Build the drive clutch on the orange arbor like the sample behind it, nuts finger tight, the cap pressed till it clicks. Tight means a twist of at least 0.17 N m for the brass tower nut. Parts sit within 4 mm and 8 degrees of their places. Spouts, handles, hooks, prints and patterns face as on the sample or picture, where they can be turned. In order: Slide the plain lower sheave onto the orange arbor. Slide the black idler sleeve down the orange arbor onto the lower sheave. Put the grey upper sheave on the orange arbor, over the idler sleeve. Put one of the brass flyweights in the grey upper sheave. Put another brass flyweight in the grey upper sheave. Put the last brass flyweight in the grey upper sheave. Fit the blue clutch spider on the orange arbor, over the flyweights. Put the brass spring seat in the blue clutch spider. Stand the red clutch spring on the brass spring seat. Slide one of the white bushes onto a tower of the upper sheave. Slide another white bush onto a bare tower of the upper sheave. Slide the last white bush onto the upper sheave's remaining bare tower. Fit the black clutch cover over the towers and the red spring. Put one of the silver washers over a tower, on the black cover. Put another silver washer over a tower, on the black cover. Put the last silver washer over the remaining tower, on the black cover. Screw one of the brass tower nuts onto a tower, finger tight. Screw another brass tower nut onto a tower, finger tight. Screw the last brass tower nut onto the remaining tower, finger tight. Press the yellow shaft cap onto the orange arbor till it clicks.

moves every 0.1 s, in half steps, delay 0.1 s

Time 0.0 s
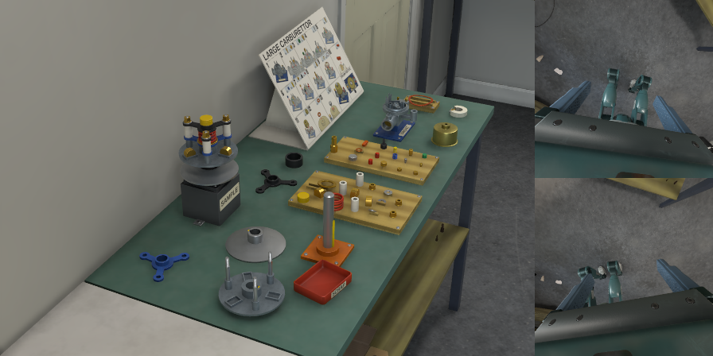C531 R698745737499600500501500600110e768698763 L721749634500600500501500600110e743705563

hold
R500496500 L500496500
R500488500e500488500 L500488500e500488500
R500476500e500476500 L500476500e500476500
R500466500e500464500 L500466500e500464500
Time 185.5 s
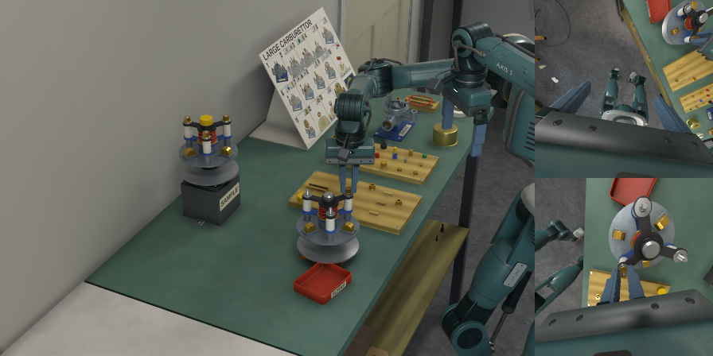C531 R541757661499600499400499503014e563717732 L593702621500600500470500595110e636659559

hold
R498502499500498500510
R498502499500498500509
hold
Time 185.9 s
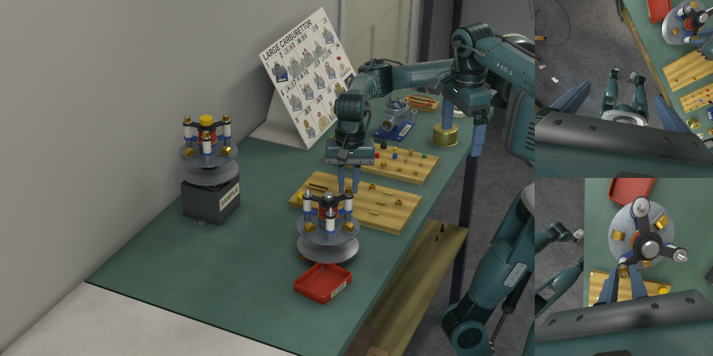C531 R541757661500600499400500503023e563717732 L593702620501600500470500595110e636659559

R500498500502500501500
R500498500502492501500
R500500500500452500500
R500500500500408500500
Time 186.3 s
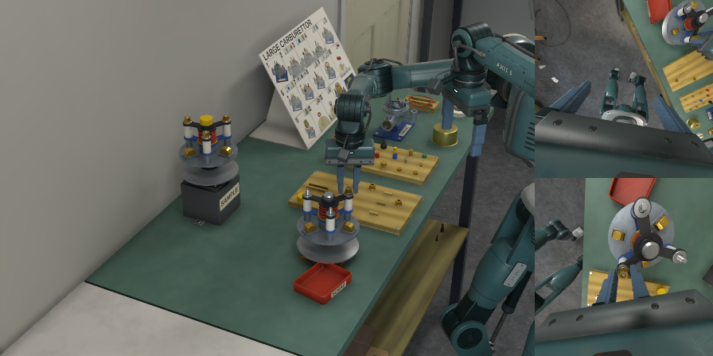C531 R541757661499600500401499488023e563717732 L593702620501600500470500595110e636659559

R500500500500386500500
R502500501500382500500
R502500501500382500500
R500500500500382500500
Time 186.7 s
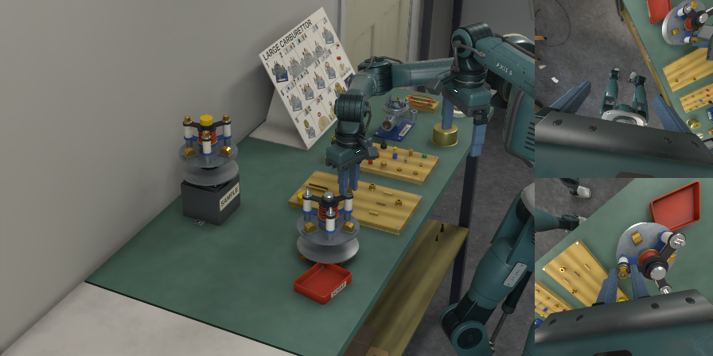C531 R541757661499600500444500417023e563715732 L593702620501600500470500595110e636659559

R499500502500384500500
R499500502500384500500
R500500500499382502500e500488507
R500500500498382499500
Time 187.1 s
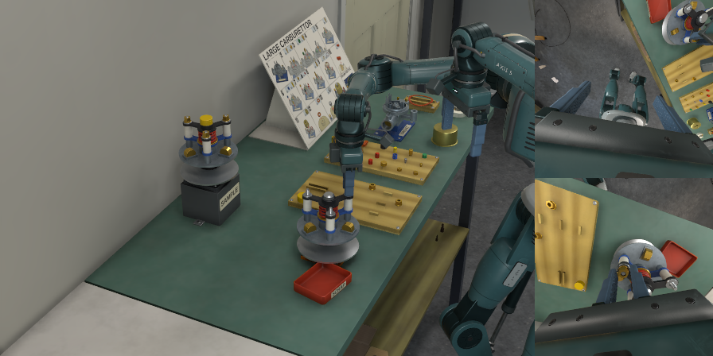C531 R541757661499600500527500404023e563713733 L593702620501600500470500595110e636659559

R499500502500382500500
R499500502500382500500
R500500500500382500500
R500500500500384500500
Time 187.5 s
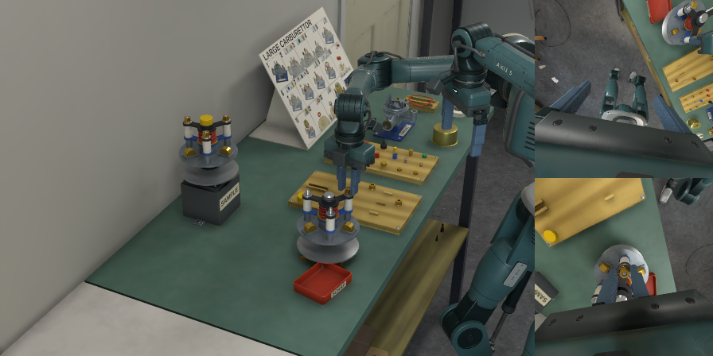C531 R541757661500600500591500459023e563712733 L593702620501600500470500595110e636659559

R500500500499382502500
R500500500498382499500
R500500500500382500500
R498500499500382500500
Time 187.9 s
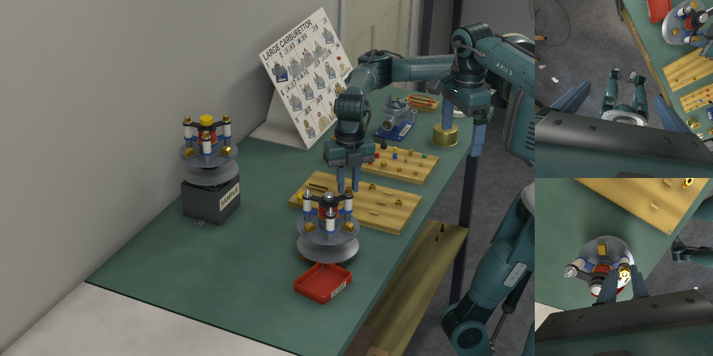C531 R541757661499600500590501544023e563711733 L593702620501600500470500595110e636659559

R498500499500382500500
R498500499500382500500
R500500500500382500500
R501498498500382500500
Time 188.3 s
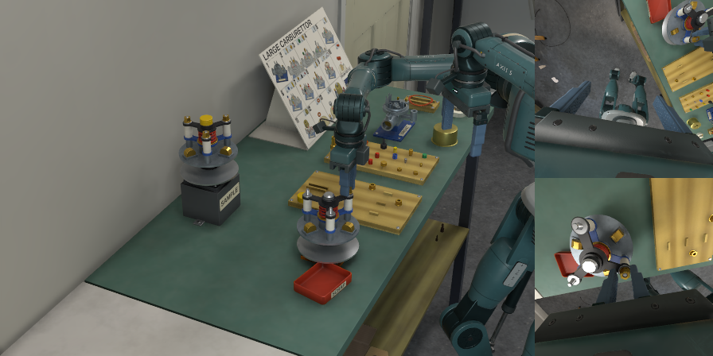C531 R541757661499600500524500597023e562711733 L593702620501600500470500595110e636659559

R501498498500382500500
R501500498500390500500
R500502500500432500500
R500500500500476500500
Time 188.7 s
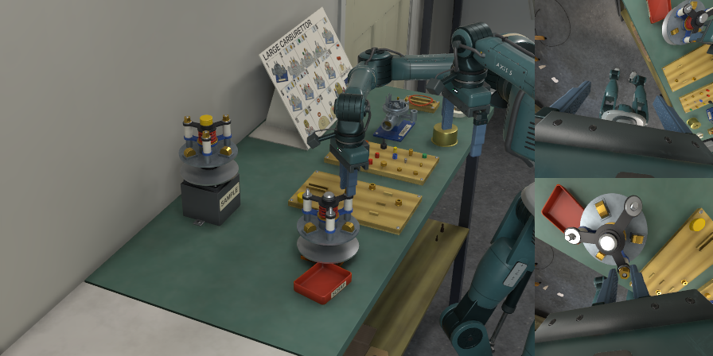C531 R541757661499600500454500589023e562710733 L593702620501600500470500595110e636659559

R500500500500496500500
hold
hold
R500500500500500500485
hold
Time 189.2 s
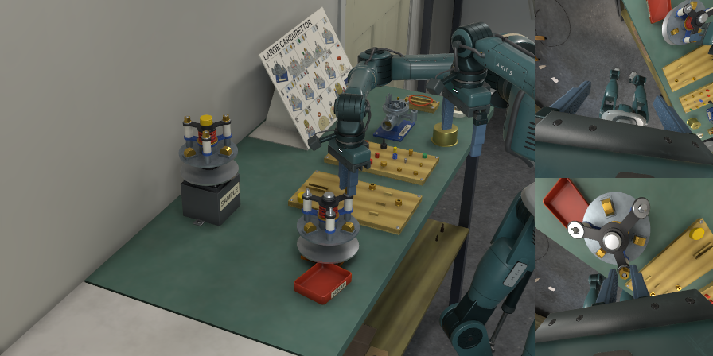C531 R541757661499600500452500588023e562710733 L593702620501600500470500595110e636659559

hold
hold
R500500500500508500500
R499500502500550500500
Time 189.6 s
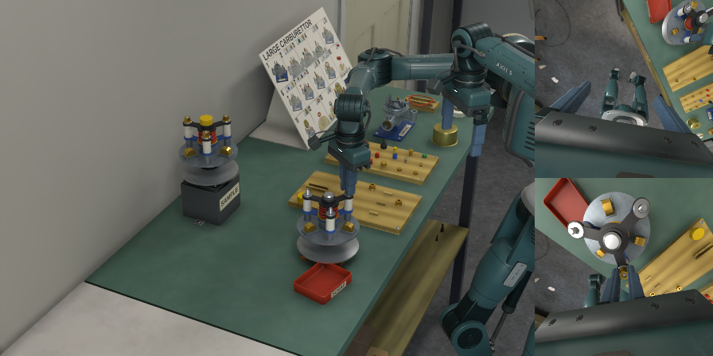C531 R541757661499600500452500588014e562710733 L593702620501600500470500595110e636659559

R499500502500592500500
R499500502500612500500
R499500502500618500500
R499500502500618500500
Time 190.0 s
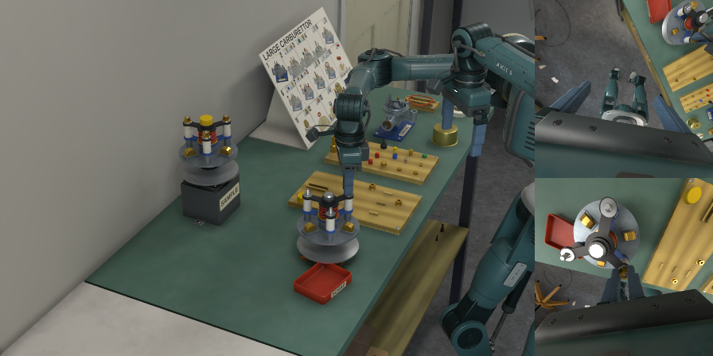C531 R541757661500600499517501599014e563711734 L593702621501600500470500595110e636659559

R501500503502618501500
R501500503502618501500e501498503
R501500503503618499500
R501500503503618499500
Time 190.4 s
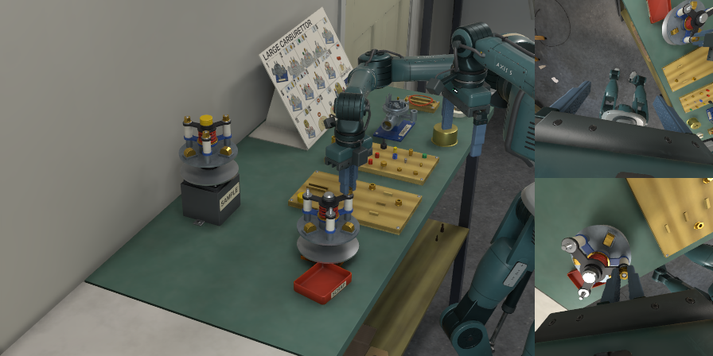C531 R541757661500600499587501550014e563711734 L593702620500600500470500595110e635658559

R502502501503618499500
R503502499503618499500
R501500498503618499500
R501500498503618499500
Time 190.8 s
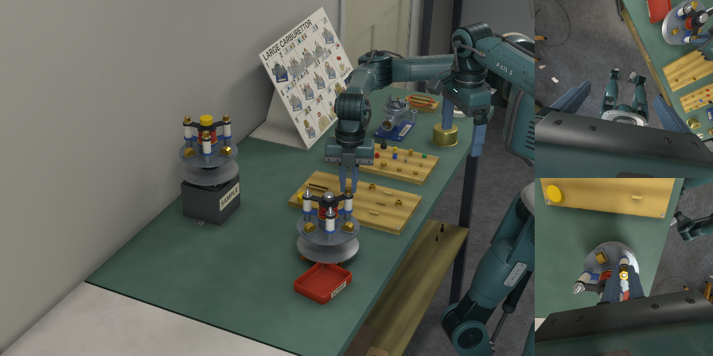C531 R541757662500600499594500466014e563713734 L593702621501600500470500595110e635658559

R501502498502618501500
R501502498502618501500
R499502497500618500500
R498500499502618501500
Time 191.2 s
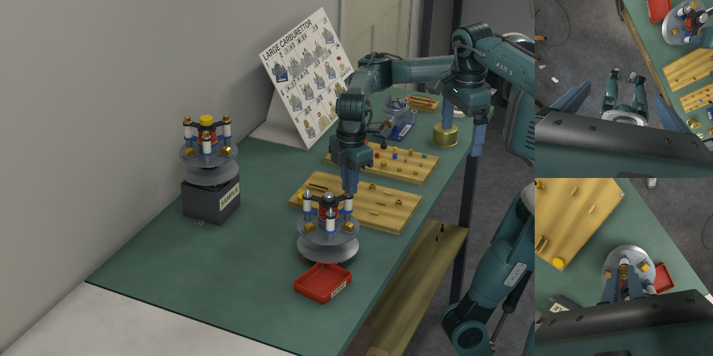C531 R542757661500600499534499406014e563714734 L593702621501600500470500595110e635658559

R497500498503618499500
R498500496503618499500e499500494
R497502498502618501500
R497502498502618501500
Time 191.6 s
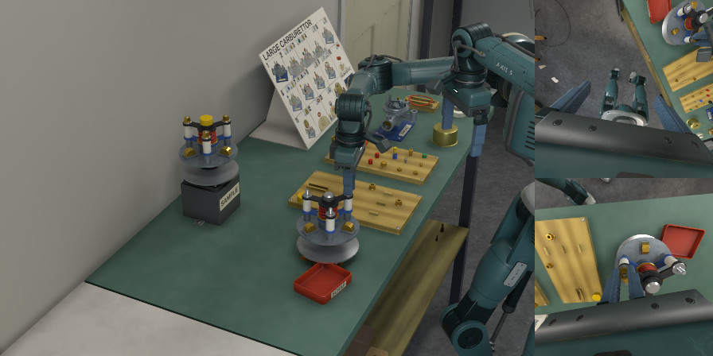C531 R542757661500600499450499414014e563715733 L593702620501600500470500595110e636659559

R497502498503618499500
R496502500503618499500
R497502501502610501500
R497502501502570501500
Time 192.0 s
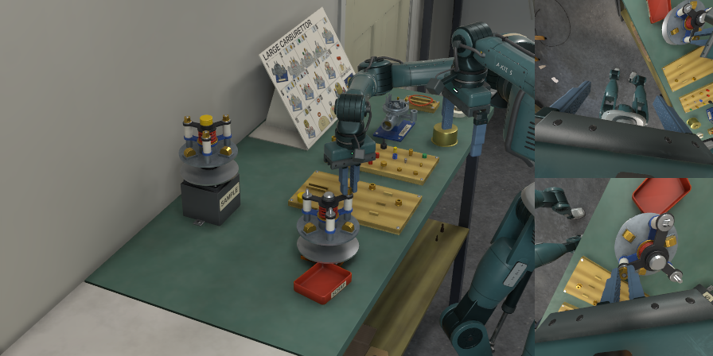C531 R541757660500600499402499482014e563716732 L593702620500600500470500595110e636659559

R497502501500526500500
hold
hold
R498502499502500501510
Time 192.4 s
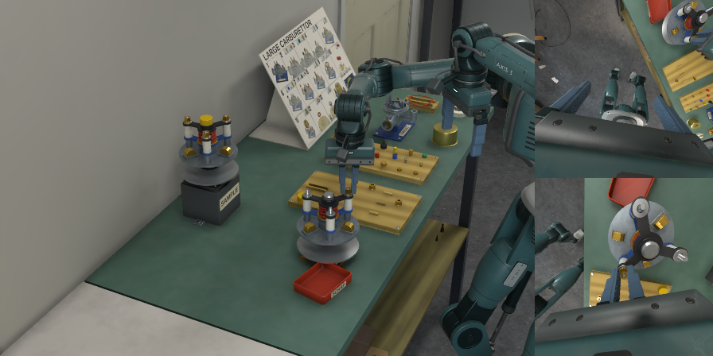C531 R541757660499600499400499503014e563717732 L593702621500600500470500595110e636659559

R498502499502500501509
hold
R500498500500498500500
R502498501500490500500
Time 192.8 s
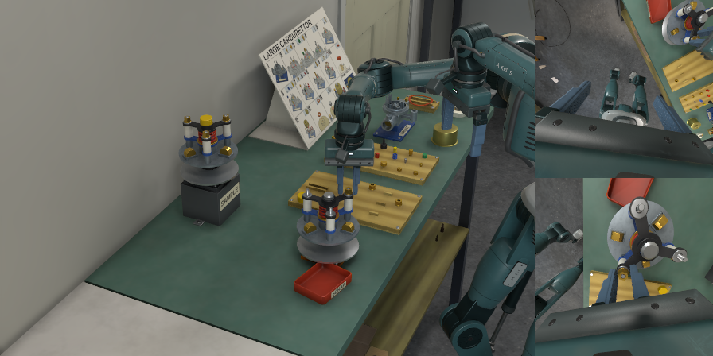C531 R541758660499600500400499504023e563717732 L593702620501600500470500595110e636659559

R502500501500450500500
R503500499500408500500
R503500499500388500500
R502500501500384500500
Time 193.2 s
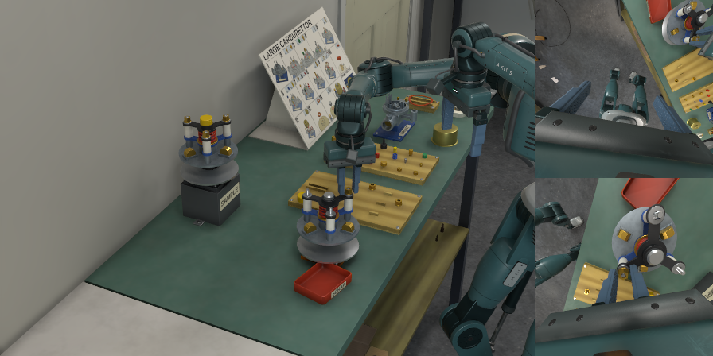C531 R541757660499600499409499459023e563716732 L593702620501600500470500595110e636659559

R501500503500382500500
R501500503500382500500
R501500503500382500500
R501500503499382502500
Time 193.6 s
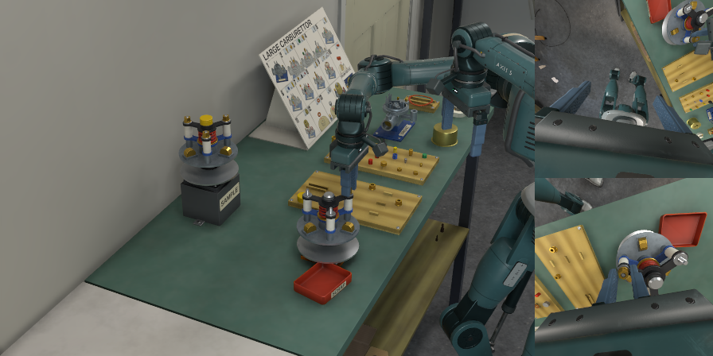C531 R541757661500600500473500404023e563714733 L593702620501600500470500595110e636659559

R501500503499382502500
R501500503500382500500
R499500502500382500500
R497500501500384500500
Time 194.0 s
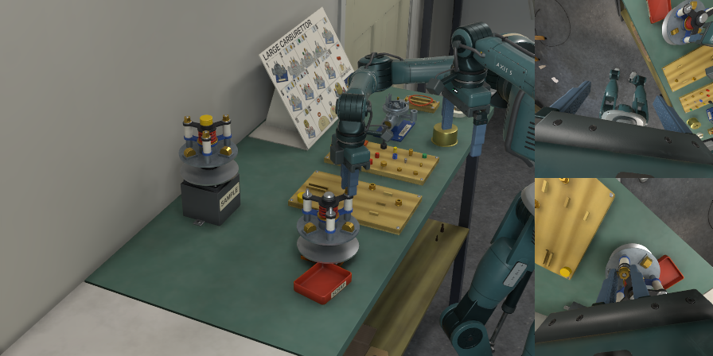C531 R542757661499600500556500417023e563713734 L593702620501600500470500595110e636659559

R497500501500382500500
R497500501500382500500
R497500501500382500500
R497500501500382500500
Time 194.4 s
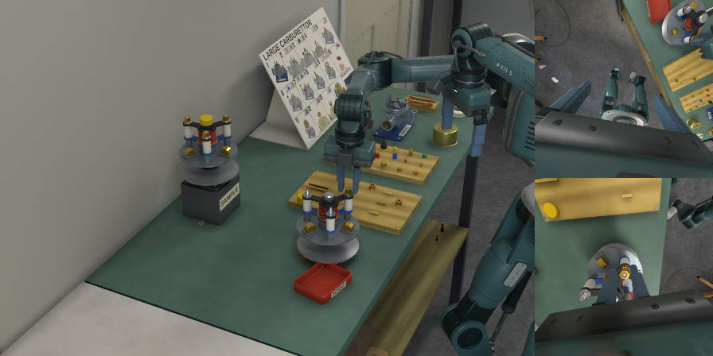C531 R541757662499600500599501490023e563712734 L593702620501600500470500595110e636659559

R498500499500382500500
R498500499498382499500
R499500497498382499500
R498500499499384502500
